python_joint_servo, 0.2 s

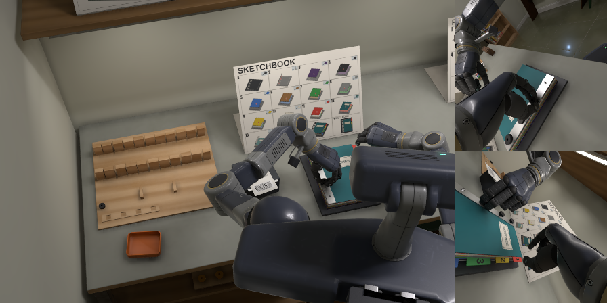R joints 2 49 -19 42 78 -61 -98, 659 27 97, 38 41 -83, 4 89 45, 9, tips 15 30 124, 15 64 126, 6 44 74, -10 40 66, -21 39 60. L joints 36 60 -75 63 92 -77 -75, 527 133 60, 0 0 -100, 6 100 0, 12, tips 16 -35 124, 23 -61 125, 6 -62 125, -10 -40 62, -21 -40 56. Torso joints 602. Base. Camera -494 141 1422, 61 18 -77, 23 -97 -4
right.servo_j([0.030, 0.848, -0.331, 0.732, 1.367, -1.057, -1.716])
right.gripper.move(0.009)
right.move_thumb(0.015, 0.030, 0.124)
right.move_index(0.015, 0.064, 0.126)
right.move_middle(0.006, 0.044, 0.074)
right.move_ring(-0.010, 0.040, 0.066)
right.move_little(-0.021, 0.039, 0.060)
left.servo_j([0.628, 1.042, -1.301, 1.096, 1.598, -1.345, -1.308])
left.gripper.move(0.012)
left.move_thumb(0.016, -0.035, 0.124)
left.move_index(0.023, -0.061, 0.125)
left.move_middle(0.006, -0.062, 0.125)
left.move_ring(-0.010, -0.040, 0.062)
left.move_little(-0.021, -0.040, 0.056)
torso.move(0.602)
base.move(0.000, 0.000, 0.000)

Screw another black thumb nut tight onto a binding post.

right.servo_j([0.031, 0.847, -0.331, 0.735, 1.366, -1.058, -1.715])
right.move_index(0.016, 0.064, 0.126)
left.servo_j([0.484, 1.109, -1.271, 0.888, 1.672, -1.531, -1.650])
left.gripper.move(0.000)
left.move_thumb(0.017, -0.057, 0.115)
left.move_index(0.022, -0.048, 0.121)
left.move_middle(0.006, -0.051, 0.120)
left.move_ring(-0.010, -0.040, 0.059)
left.move_little(-0.021, -0.040, 0.055)
base.move(0.000, 0.000, 0.001)
